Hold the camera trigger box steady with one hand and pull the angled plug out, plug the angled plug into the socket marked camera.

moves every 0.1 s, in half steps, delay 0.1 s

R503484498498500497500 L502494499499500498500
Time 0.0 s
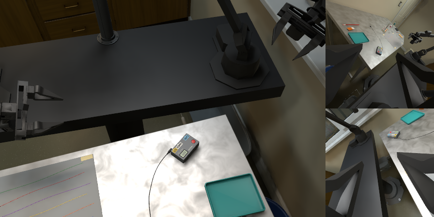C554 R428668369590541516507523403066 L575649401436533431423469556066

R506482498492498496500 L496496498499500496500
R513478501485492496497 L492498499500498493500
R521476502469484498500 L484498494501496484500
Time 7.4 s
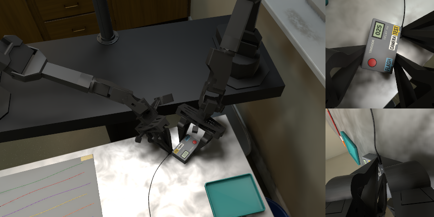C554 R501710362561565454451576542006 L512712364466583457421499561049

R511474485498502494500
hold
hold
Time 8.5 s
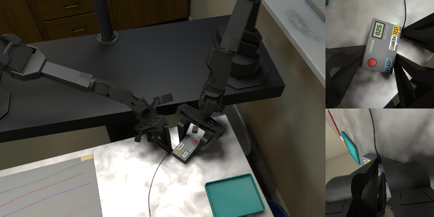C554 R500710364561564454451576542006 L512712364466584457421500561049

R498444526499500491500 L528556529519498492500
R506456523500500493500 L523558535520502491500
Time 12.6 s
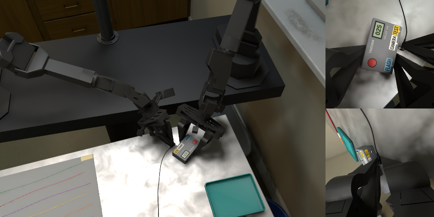C554 R501711369562564454454577544006 L512712364466584457421499562049

R509460496500494490500
R513466491500498493500
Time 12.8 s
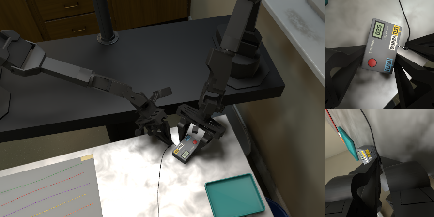C554 R501710370564563456454577543006 L512712364466584457421499562049

R512466486
hold
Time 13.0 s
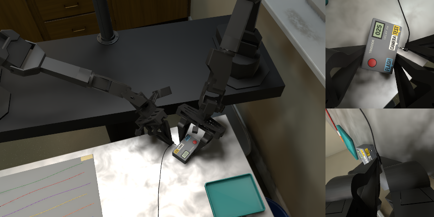C554 R501710369564563457453577543006 L512712364466584457421499562049

R510468490
hold
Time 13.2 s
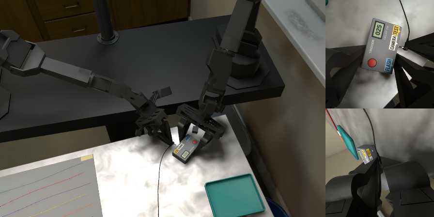C554 R501710369564563457453577543006 L512712364466584457421499562049

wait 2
R511470492
R514470492
hold
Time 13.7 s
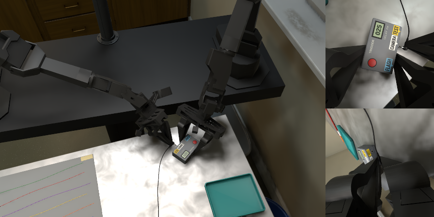C554 R501710369564563457453577543006 L512712364466584457421499562049

R515470490
R515470490498502494500
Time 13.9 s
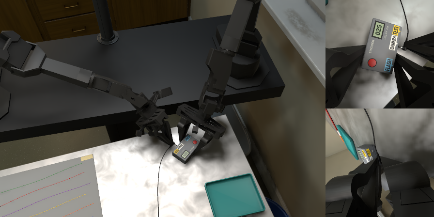C554 R502710369564563457453577543006 L512712364466584457421499562049

hold
R514470488497502495500
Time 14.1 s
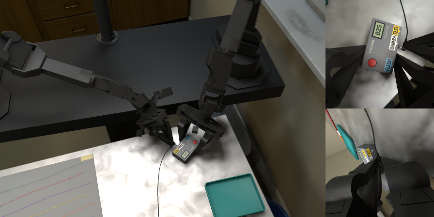C554 R502710369564563457453577543006 L512712364466584457421499562049

R514470488495502493500
R513468484
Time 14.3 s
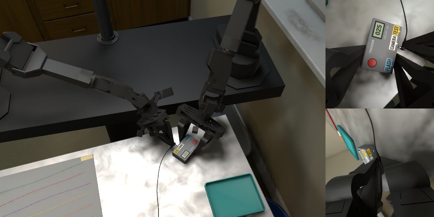C554 R502710368564563456453577543006 L512712364466584457421499562049

R509466479497502492500
R508464477
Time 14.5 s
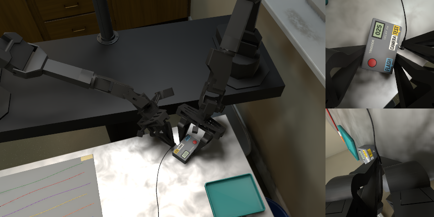C554 R503710368564563455453578542006 L512712364466584457421499562049

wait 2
R510458466497502490500 L508562556524510488500
R511450450498504487500 L497564566526514489500
R513442432497504485500 L492566575528516488500
